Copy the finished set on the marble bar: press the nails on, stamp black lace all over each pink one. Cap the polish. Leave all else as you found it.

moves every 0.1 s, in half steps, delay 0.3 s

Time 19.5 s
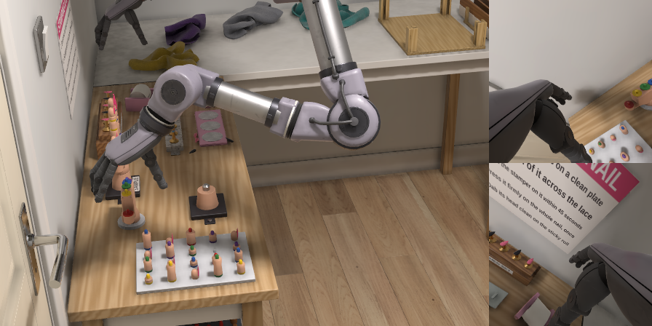C528 R404688779500600500401500485096t515488623i526605624m505606625r484606622l460602603e501617814 L440688580500600500599500515096t515512623i526395624m505394625r484394622l460398603e544659582

hold
Rm500498500
Rm500481499r501490501l500498501
Rm500456485r504458494l505476507
Rm500444462r505437467l511447495
Ri500499500m500458456r504448447l512439467
Rm500481468r501476456l507460453
Rr500496478l502489465
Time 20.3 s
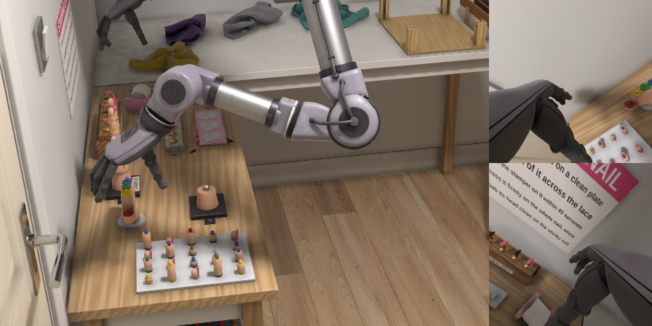C528 R404688779500600500401500485087t515488623i526605624m505573618r486578621l463588609e501617814 L440688580500600500599500515096t515512623i526395624m505394625r484394622l460398603e544659582

Ri500501500m500499493r500499493l499502484
Rm500500495r500500495l500501494
Lm500502500
Lm500519499r501511501l501502501
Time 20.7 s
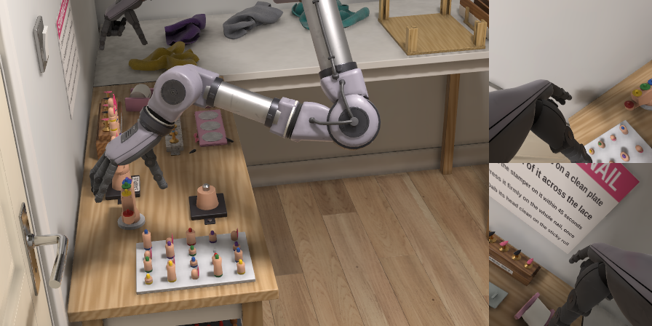C528 R404688779500600500401500485071t515488623i526604625m505543579r489540571l473537564e501617814 L440688580500600500599500515096t515512623i526395624m505394625r484394622l460398603e544659582

Rl500500499 Lm500544485r504542494l505524507
Li500501500m500556462r505563467l511553495
Lm500542456r504552447l512561467
Lm500519468r501524456l507540454
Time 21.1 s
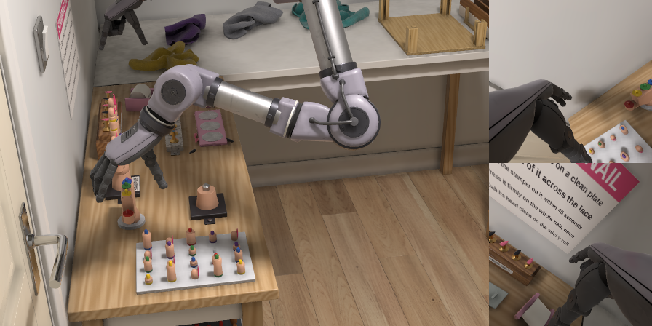C528 R404688779500600500401500485072t515488623i526605625m505544574r489540566l473537560e501617814 L440688580500600500599500515096t515512623i526395624m505405625r484400622l461400604e544659582

Lr500504478l502511465
Lm500501494r500501493l499498484
Lm500500495r500500495l500499494
R499500503 Ll500500496
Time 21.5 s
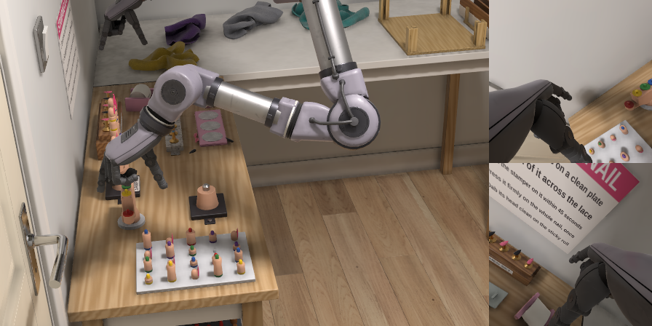C528 R404688779500600500401500485072t515488623i526605625m505543574r489540566l473538560e501617814 L441688580500600500599500515071t515512623i526396625m505456580r489460572l474464570e544659582

R498502513503500498500 Lr500499498
R495504531510498494500
R490506552516496491500
R490506570520492486500
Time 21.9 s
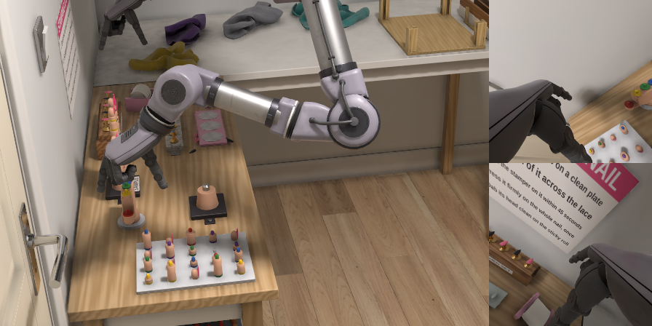C528 R404688780500600500401500485072t515488623i526605625m505543574r489540566l473538560e501617814 L441688580500600500599500515071t515512623i526396624m505457574r489460566l473462560e544659582

R490504584522490483500
R495500593524486477500
R500494597522482474500
R505488596516480472500
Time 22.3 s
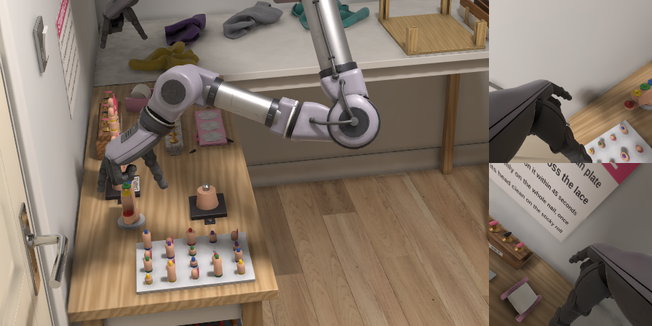C528 R403689792508599512402510482072t515488623i526605625m505543574r489540566l473538560e499616814 L440688580500600500599500515071t515512623i526396624m505457574r489460566l473462560e544659582

R509480587509476472500
R513474575503472473500
R515468563496468477500
R514464549489466481500
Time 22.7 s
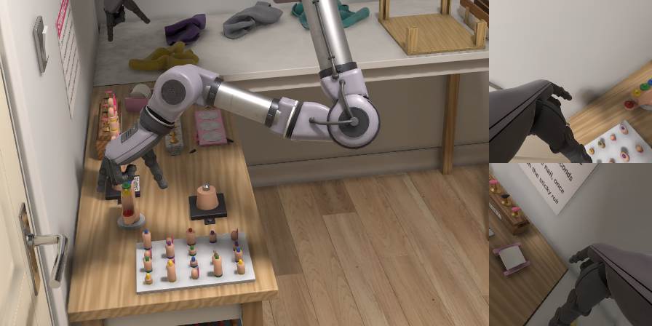C528 R403687813523593527409531472072t515488623i526605625m505543574r489540566l473538560e493615814 L440688580500600500599500515071t515512623i526396624m505457574r489460566l473462560e544659582

R512462537485464486500
R510464526481464490500
R508464518481468495500
R507468512483472498500
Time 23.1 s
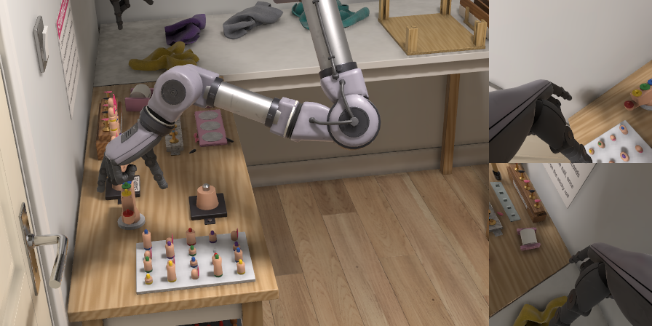C528 R406680825531590529424542450072t515488623i526605625m505543574r489540566l473538560e488612814 L441688580500600500599500515071t515512623i526396624m505457574r489460566l473462560e544659582

R504474507485478502500
R502484503490486503500
R501492502494492501500
hold
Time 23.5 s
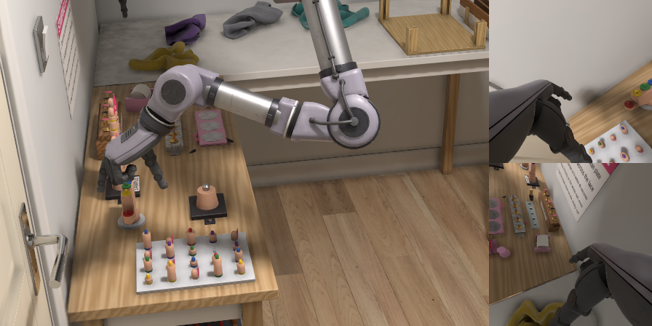C528 R408673829527593524439536429072t515488623i526605625m505543574r489540566l473538560e484610814 L440688580500600500599500515071t515512623i526396624m505457574r489460566l473462560e544659582

hold
hold
hold
B498505503
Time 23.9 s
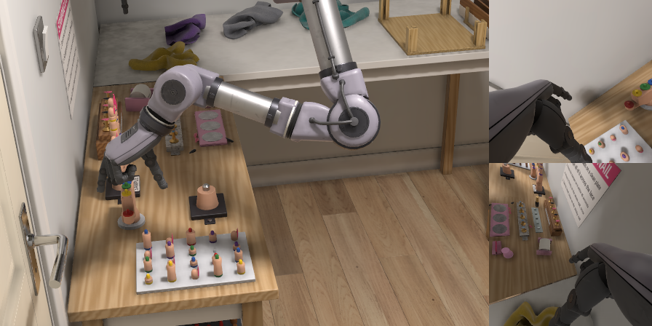C528 R408672829525594521443532425072t515488623i526605625m505543574r489540566l473538560e483610814 L440688580500600500599500515071t515512623i526396624m505457574r489460566l473462560e544659582

B493517509
B487531517
B482543524
B478551529
B476555531
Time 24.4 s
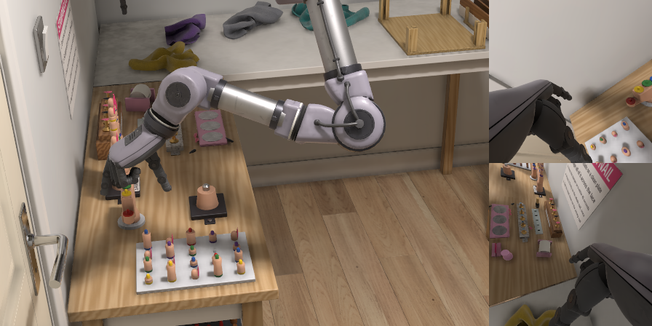C528 R407671824525594522444532424072t515488623i526605625m505543574r489540566l473538560e483610811 L444688575500600500599500516071t515512623i526396624m505457574r489460566l473462560e546660580

B475556531
R502500499 B477553529
B481544525
B486533519
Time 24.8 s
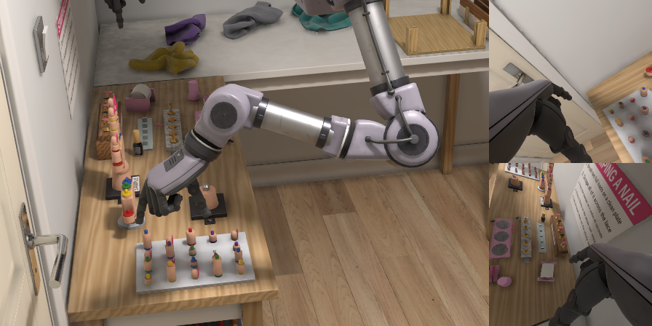C528 R408671793523594524450532419072t515488623i526605625m505543574r489540566l473538560e485610789 L466688548500600500597500525071t515512623i526396624m505457574r489460566l473462560e566659564

B492520512
hold
R496496505
hold
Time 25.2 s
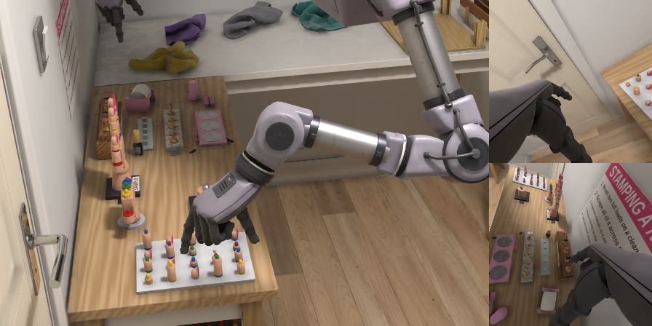C528 R412672768522594525456532416072t515488623i526605625m505543574r489540566l473538560e488609768 L486687528500600500595500531071t515512623i526396624m505457574r489460566l473462560e586659549

hold
R501502497500500500500
hold
hold
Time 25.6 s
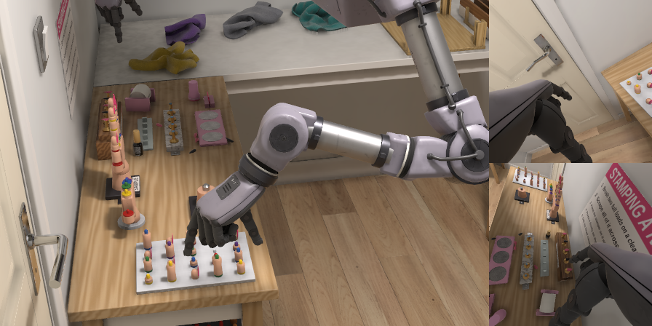C528 R411671768521594525456532416072t515488623i526605625m505543574r489540566l473538560e488609766 L486688528500600500595500532071t515512623i526396624m505457574r489460566l473462560e588659548

Rt500501500i500499500 L490484499513504499500t500499500i500503501
Rt500504501i500496501 L479466500528506500500t500496501i499508501
Rt500507501i499493501 L467444498544510500500t500493501i499511501
Rt500509501i499491501 L458434503557512499500t500491501i499512500
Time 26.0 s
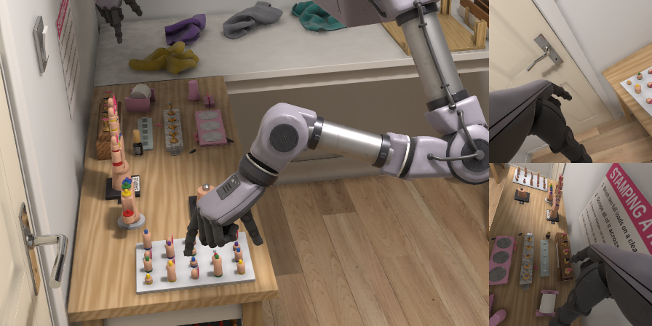C528 R411672768521594525456533416072t515488623i526605625m505543574r489540566l473538560e488610766 L486687528500600501595500531071t515512623i526396624m505457574r489460566l473462560e588659548

Rt500510500i499490500 L453424502566514499500t500490501i499511500
Rt500510498i499490497 L450420501569514500500t500489500i499511500
Rt500511492i499490492 L451422503567512501500t500489500i499511500
Rt500511488i499490488 L460436502554510501500t500489500i499511500
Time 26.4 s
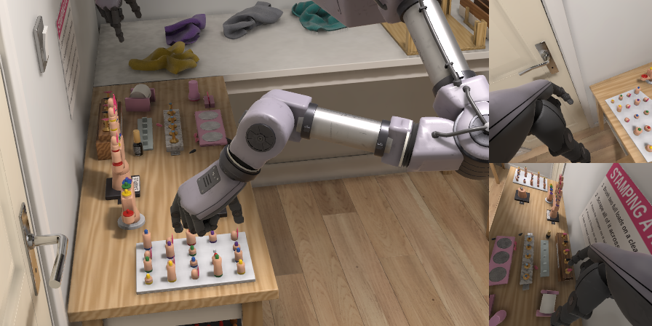C528 R411672767521594525456532416058t515496624i525596626m505543574r489540566l473538560e488610766 L479676529502594534597490522056t515504624i525409626m505457574r489460566l473462560e586640522

Rt500511486i499490487 L474458503538508501500t500489500i500505500
Rt500510491i499490491 L488480503t500489500i500505500
Rt500510496i499490496 Lt500496500i500501500
Rt500511499i499490499 Lt500497500i499509499m500500499r500500499l500500499
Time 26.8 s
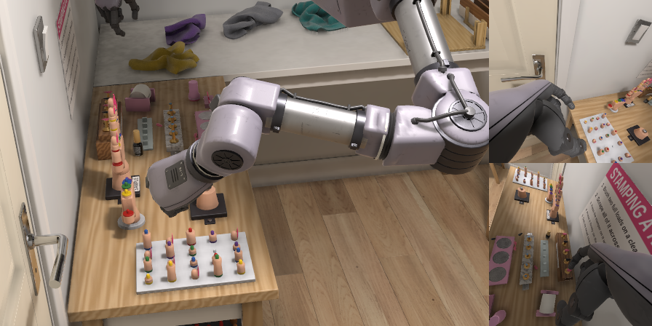C528 R411672768521594525456533416037t515511615i524581616m505543574r489540566l473538560e488610766 L471661531506572569598484508036t515491625i523422626m505457574r489460566l473462560e574631512

Rt500506500i499495500 Lt500503500i500501500m500500501r500499500l500501500
Ri499495500 Lt500499500i500501500m500500501r500500501l500501500
Ri500496500 Lt500498500i500501500r500500501l500500501
Ri500497500 Lt501486498i499512498m500500498r500500498l500499499
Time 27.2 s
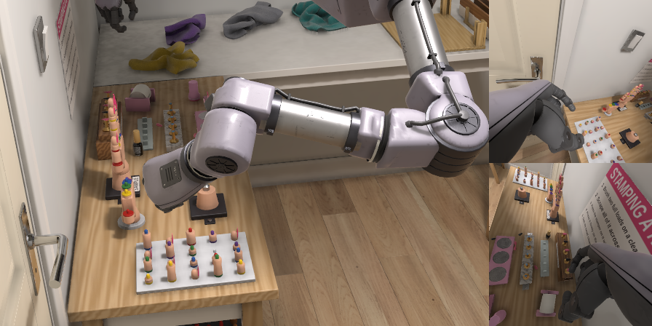C528 R411672768521594525456533416018t515523609i523569610m505543574r489540566l473538560e488610766 L470659532506569572599484507026t515484625i523428625m505457574r489460566l473462559e572632512

Rt500502500 Lt500498500i500499500m500500499r500500499l500499500
Lt499500500
Rt500502499i500497499r500500499 Lt499504501m500500501r500500501
Rt500500499i500499500r500501500 Li500498500
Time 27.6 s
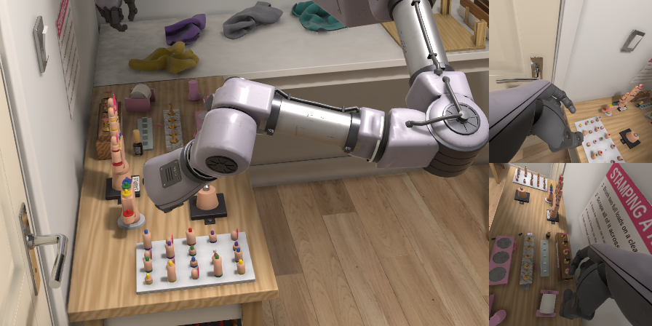C528 R411672768521594525456532416014t515525609i522565610m505543574r489540566l473538560e488610766 L470659532506569572599484507017t516477624i522434625m505457574r489460565l473462559e572632512

Rr500501500
Rt500502500i500502500r500500501
Rt500502500i500501500
Rr500499500
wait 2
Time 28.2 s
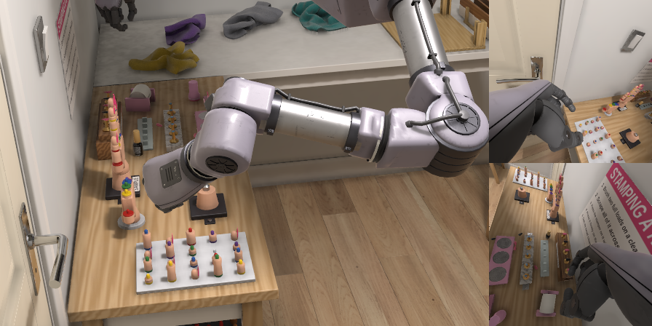C528 R411672768521594525456532416012t516527608i522564609m505543574r489540566l473538560e488610766 L470659532506569572599484507023t515480625i523427625m505457574r489460566l473462559e572632512

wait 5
R507512484498494501500t500499500i500502500
R518528467495488503500
R532546443490480503500
R541558426488476503500t500499500
R545566414486472503500
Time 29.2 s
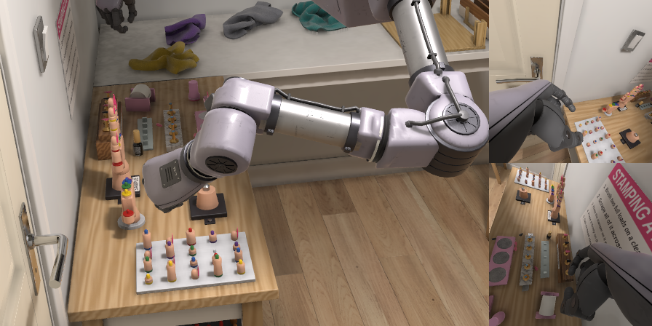C528 R412673765520595525458532415012t516528608i523565609m505543574r489540566l473538560e489609767 L470659532506569572599484507023t515480625i523427625m505457574r489460566l473462559e572632512

R545566414487472505500
R545566417487472505500
R545568417487472505500
R545568417486472503500
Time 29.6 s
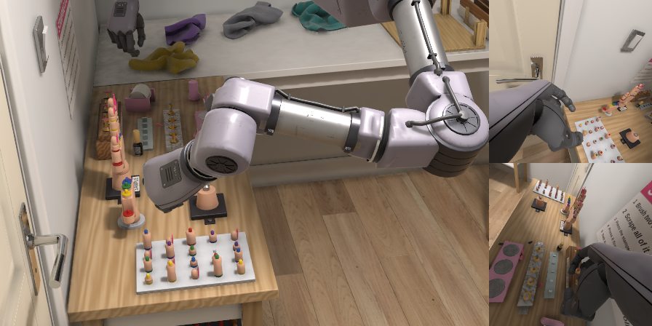C528 R421686750514597520474523406013t515527608i523566609m505543574r489540566l473538560e493606769 L470659532506569572599484507023t515480625i523427625m505457574r489460566l473462559e572632512

R543566418486472503500
R543564418487470505500
R544566415487470505500
R543566418487472505500
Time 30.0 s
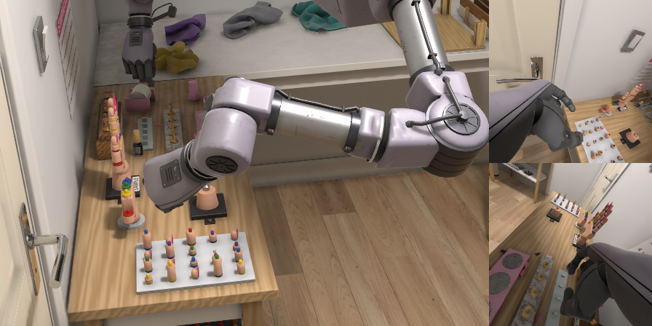C528 R430700732507599513494513401013t515527608i523566609m505543574r489540566l473538560e498619767 L470659532506569572599484507023t515480625i523427625m505457574r489460566l473462559e572632512

R540564422489474504500
R533550437490478503500
R524536454492484502500
R513518479
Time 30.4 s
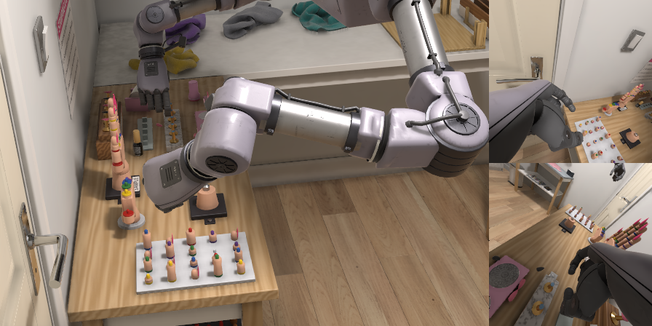C528 R439714714501600504515504401013t515527608i523566609m505543574r489540566l473538560e506640756 L470659532506569572599484507023t515480625i523427625m505457574r489460566l473462559e572632512

hold
R498500501
R498500501
hold
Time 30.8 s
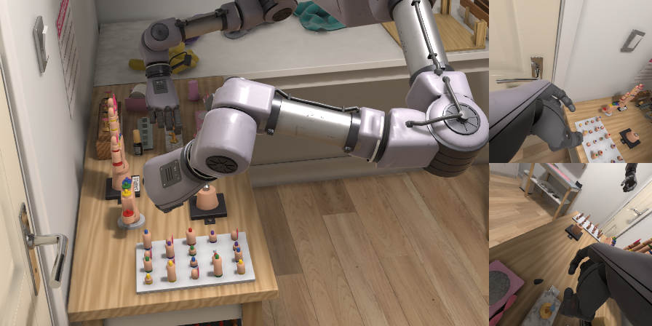C528 R444721706500600500524500403013t515527608i523566609m505543574r489540566l473538560e510651747 L470659532506569572599484507023t515480625i523427625m505457574r489460566l473462559e572632512

hold
hold
hold
B499500500
B492500500
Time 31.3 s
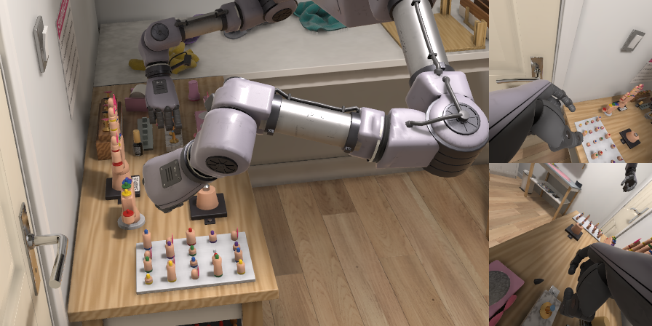C528 R444721706500600500524500403013t515527608i523566609m505543574r489540566l473538560e510651747 L470659532506569572599484507023t515480625i523427625m505457574r489460566l473462559e572632512

B480502501
B474503501
B479502501
hold
L493498500501500502500
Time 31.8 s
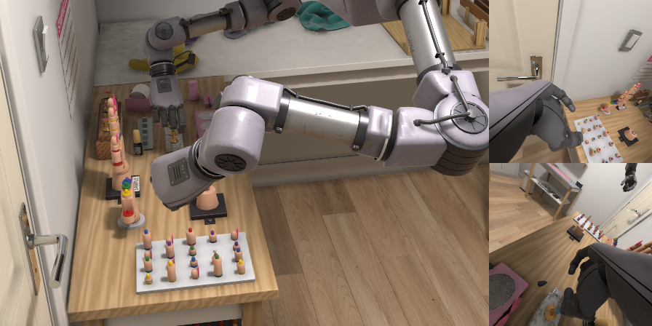C528 R448721707500600500524500403013t515527608i523566609m505543574r489540566l473538560e513651748 L475659533506569572599484507023t515480625i523427625m505457574r489460566l473462559e575632513

hold
hold
hold
hold
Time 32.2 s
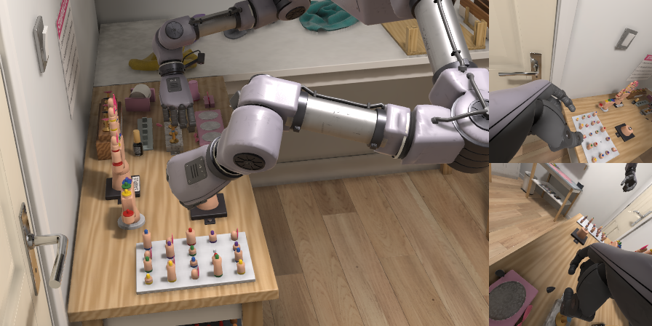C528 R452721708500600500524500403013t515527608i523566609m505543574r489540566l473538560e518651749 L478659534506569572599485507023t515480625i523427625m505457574r489460566l473462559e581632514

R500514500
R500530500
R502536499
R502532499
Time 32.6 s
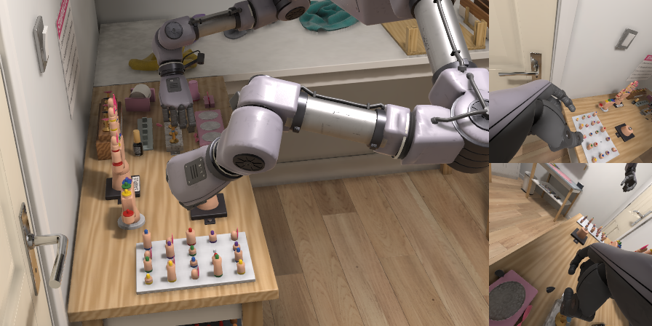C528 R452721708500600500524500403013t515527608i523566609m505543574r489540566l473538560e518651749 L479659534506569572599485507023t515480625i523427625m505457574r489460566l473462559e581632514

R500520500
R500508500
hold
hold
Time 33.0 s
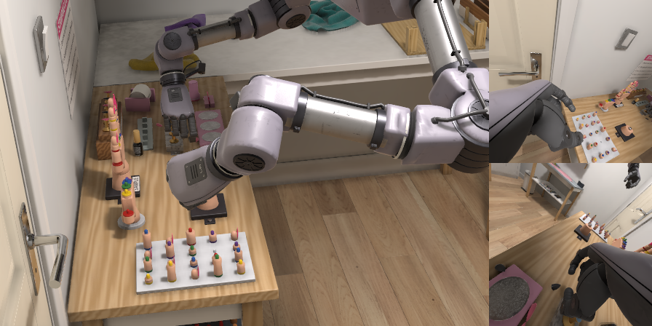C528 R452728707500600500524500403013t515527608i523566609m505543574r489540566l473538560e518655744 L479659534506569572599484507023t515480625i523427625m505457574r489460566l473462559e581632514

hold
R504514502
R506528506
R508534507
R508530507500502500500
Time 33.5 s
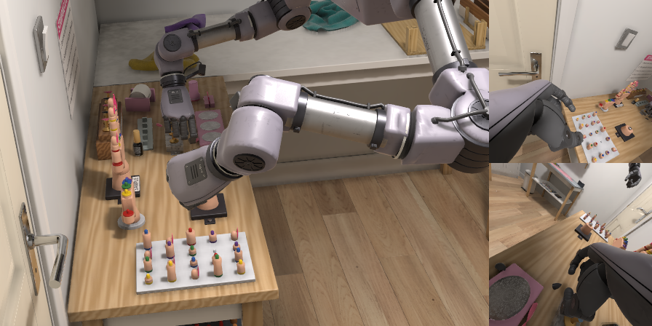C528 R452728708500600500524500403013t515527608i523566609m505543574r489540566l473538560e518656743 L479659534506569572599485507023t515480625i523427625m505457574r489460566l473462559e581632514

R505518504
hold
hold
R500500500
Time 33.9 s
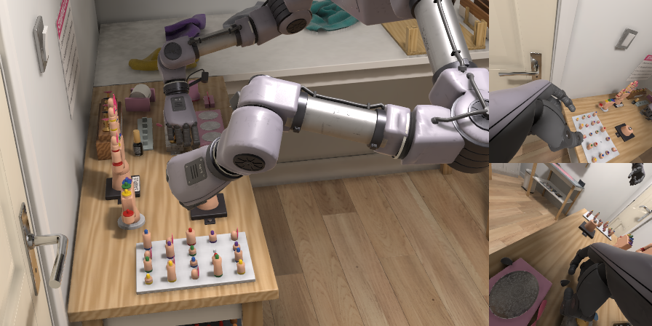C528 R454735709500600500524500403013t515527608i523566609m505543574r489540566l473538560e519658741 L479659534506569572599485507023t515480625i523427625m505457574r489460566l473462559e581632514

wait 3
R500502500
R500506500
R498508501
R500508500
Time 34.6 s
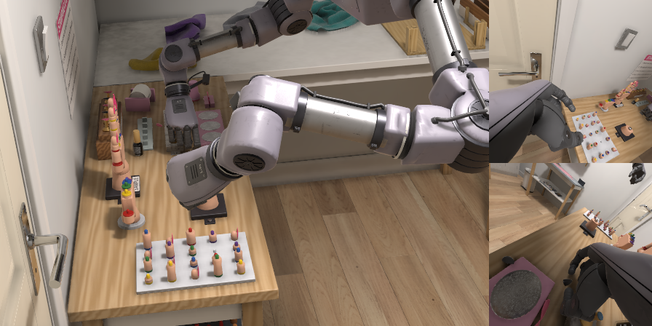C528 R454736709500600500523500403013t515527608i523566609m505543574r489540566l473538560e519658740 L479659534506569572599485507023t515480625i523427625m505457574r489460566l473462559e581632514

R500508500
R500508500
R499508498
R500500500
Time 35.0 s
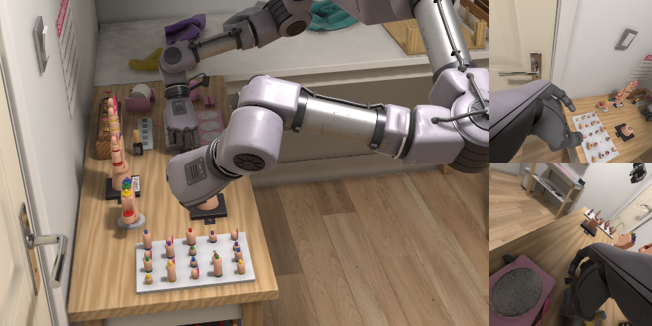C528 R454737709500600500523500403013t516527608i523566609m505543574r489540566l473538560e519658739 L479659534506569572599485507023t515480625i523427625m505457574r489460566l473462559e581632514

Ri500500501
hold
hold
hold
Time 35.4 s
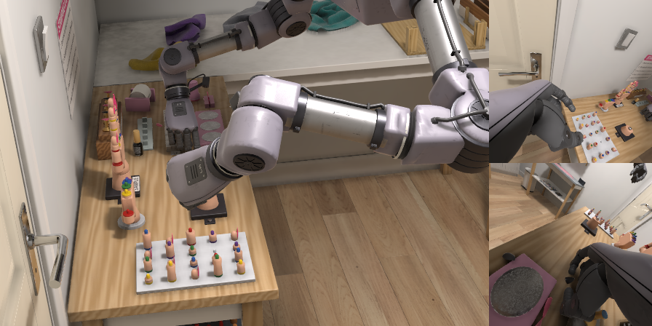C528 R454737709500600500523500403013t516527608i523566609m505543574r489540566l473538560e518659739 L479659534506569572599485507023t515480625i523427625m505457574r489460566l473462559e581632514

hold
R501502497
Rt500502500i500499500
R500502496t500505500i500495500
R501502497
Ri500496500
Ri500496500
Rt500502500i500496500
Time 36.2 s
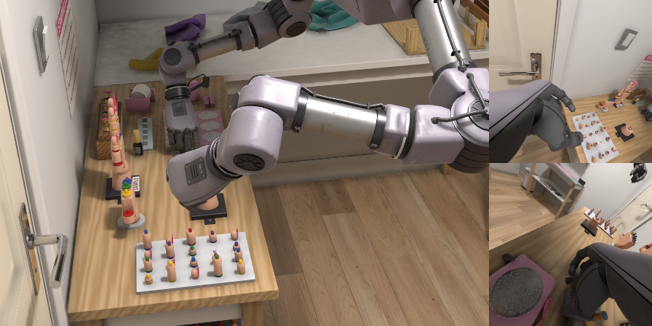C528 R454738709500600500523500403011t516528608i522564609m505543574r489540566l473538560e519659739 L479659534506569572599485507023t515480625i523427625m505457574r489460566l473462559e581632514

Ri500496501
Rt500503501i500496501
Rt500503501i500496501
Rt500504500i500495500
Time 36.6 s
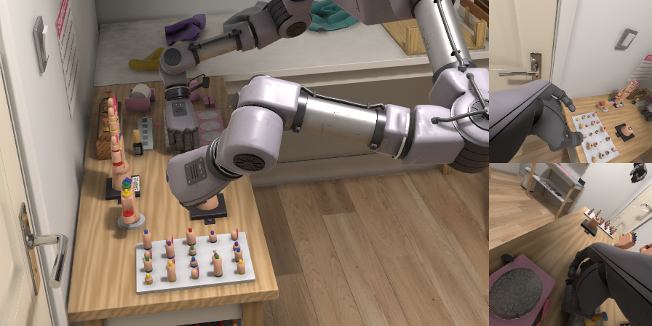C528 R454738709500600500523500403005t516532608i522559609m505543574r489540566l473538560e519659739 L479659534506569572599485507023t515480625i523427625m505457574r489460566l473462559e581632514

Rt500499500i500499500
Rt500502498i500497497m500500499r500501499l500500499
Rt501505497i500495496m500500497r500500497l500500497
Rt501507497i500494496
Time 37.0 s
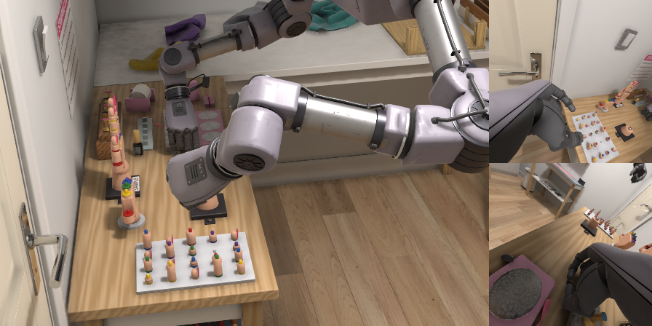C528 R454737709500600500523500403001t516534609i522555610m505543574r489540566l473538560e519659739 L479659534506569572599485507023t515480625i523427625m505457574r489460566l473462559e581632514

Rm500500497r500500497
Rm500500497r500500497l500500498
Rm500500497r500500497l500500498
hold
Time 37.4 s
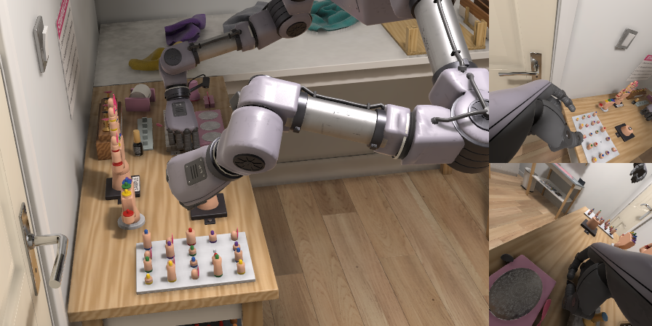C528 R454738709500600500523500403001t516533608i522555609m505544572r489540564l473538557e519659739 L479659534506569572599485507023t515480625i523427625m505457574r489460566l473462559e581632514

Rm500500497r500501497l500500498
hold
R500494500m500500497r500501497l500501498
R498480501
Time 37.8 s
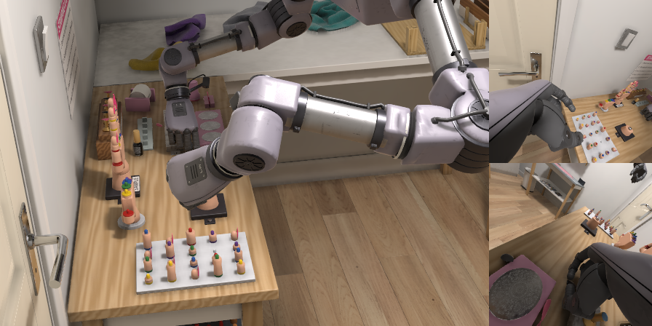C528 R454738709500600500523500403001t516533608i522555609m505544568r489540560l473538555e519659739 L479659534506569572599485507023t515480625i523427625m505457574r489460566l473462559e581632514

R492458509500504500500m500500497r500501498l500501498
R481438520500512500500
R467432535500520500500
R455438546500524500500m500501499r500501499l500501499
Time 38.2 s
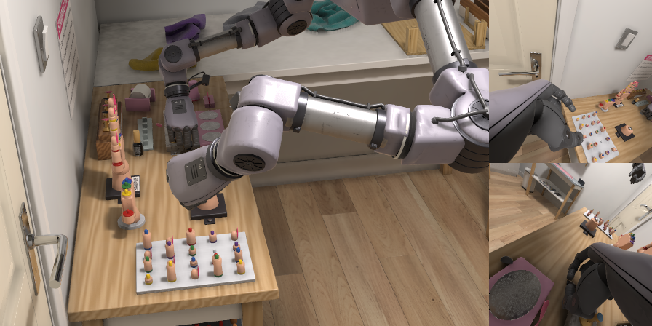C528 R454735709500600500523500403001t516534608i522555609m505544565r488541557l473538553e519658740 L479659533506569572599484507023t515480625i523427625m505457574r489460566l473462559e581632514

R443462558498524501500
R441486562498524501500
R455504546500518500500
R472512528500510500500
